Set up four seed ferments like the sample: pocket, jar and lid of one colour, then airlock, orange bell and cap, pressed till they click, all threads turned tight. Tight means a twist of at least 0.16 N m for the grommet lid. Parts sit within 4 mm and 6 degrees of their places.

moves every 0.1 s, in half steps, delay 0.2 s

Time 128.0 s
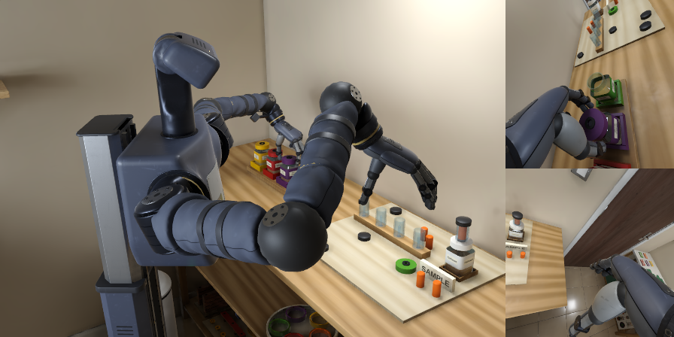C522 R562615483500600500600500492096t515488623i521606624m504606625r487607622l472604602e510593413 L523684709499600501409498541064t516494624i524416625m507415625r490459560l478460554e451624665

L500500498500410498500r500500502l500500502
L502502498500420498500t500499500r500500502e457462488
L502500498500430498500r500500502
L502500500498434500500r500500502l500500502e492454497
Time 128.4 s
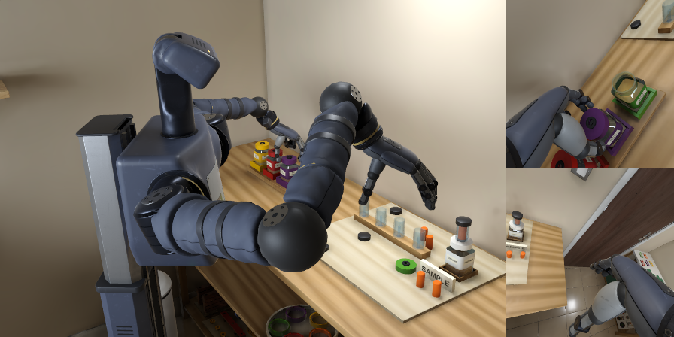C522 R562615483500600500600500492096t515488623i521606624m504606625r487607622l472604602e510593413 L523683710499600501402499482062t515492624i524415625m506415625r490459563l478460557e438621662

L500502500498436500500
L500502500500436500500r500501501e504472500
L500500500500434500500l501501501
L500500500500432498500
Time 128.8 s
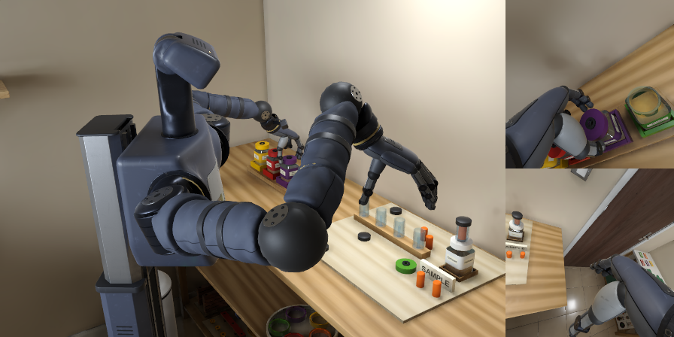C522 R562615483500600500600500492096t515488623i521606624m504606625r487607622l472604602e510593413 L523683709499600500425499434062t515492624i524415625m506415625r490459566l478460559e436611661

L500500502500420500500e527510511
L500500502500406500500
L500500502502396500500
L500500500502392500500
